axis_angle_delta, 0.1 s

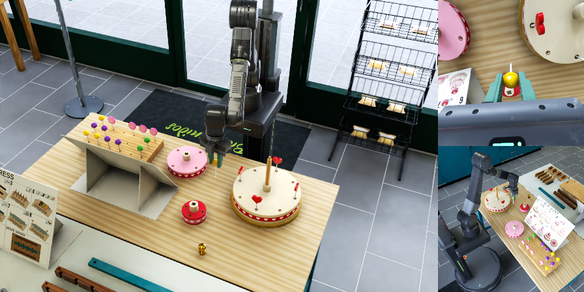R 542 79 199, 0 -1 -100, 15 99 -1, 27. Base. Camera 1646 633 1346, -68 -33 -65, -43 90 -1

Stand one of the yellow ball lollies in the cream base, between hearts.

position: 0.5 5.2 -0.5; rotation: 0.16 0.05 0.99 4.1; gripper: 0.1
base: 0.0 0.0 0.0
